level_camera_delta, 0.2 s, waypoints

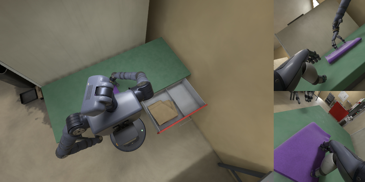R -295 1323 570, -1 100 0, -85 -1 -52, 83, tips 15 -2 125, 21 96 126, 4 96 125, -12 96 122, -28 96 107. L -373 1290 238, -18 70 69, 17 72 -67, 56, tips 15 -11 124, 21 -82 125, 4 -82 125, -13 -83 121, -28 -85 109. Base. Camera 2183, 1 92 38, 100 -1 0

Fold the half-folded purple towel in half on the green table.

R500503500500500500499t500500500i500500500m500501500r500500500l500501499 L500500500500500500499t501500500i500500500m500501500r500501500l501500500 B500500500
